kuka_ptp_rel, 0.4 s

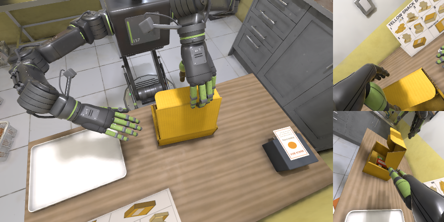R joints 99 54 -79 79 115 -77 -37, 537 -252 946, 3 5 -100, 44 90 5, 30, tips 56 104 75, 27 144 97, 4 154 102, -18 144 97, -40 124 85. L joints 119 10 -83 64 81 -91 52, 571 11 1075, -1 1 -100, -100 3 1, 83, tips 16 2 124, 20 -95 127, 4 -97 125, -13 -98 122, -28 -99 105. Torso joints 247. Base. Camera 791 -144 1447, -43 17 -89, 35 94 1

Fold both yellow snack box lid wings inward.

R: GRIP(29.6)
L: PTP_REL {A1 -1.35, A2 0.47, A3 0.63, A4 -0.14, A5 0.19, A6 1.91, A7 -3.51}
L: GRIP(70.9)
L: SET_thumb({thumb_x 0.1, thumb_y -8.1, thumb_z 0.1})
L: SET_index({index_x 0.4, index_y 1.9, index_z 0.3})
L: SET_middle({middle_x 0.1, middle_y 0.8, middle_z 0.0})
L: SET_ring({ring_x 0.0, ring_y 3.1, ring_z 0.1})
L: SET_little({little_x -0.2, little_y 2.2, little_z 0.3})
